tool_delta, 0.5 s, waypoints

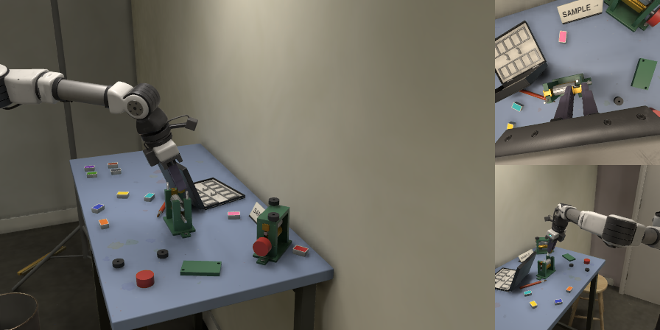R -164 471 1129, 31 94 13, 39 0 -92, 16. Base. Camera 603, 0 35 94, 100 0 0

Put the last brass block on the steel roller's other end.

R493500519500500501484 B500500500
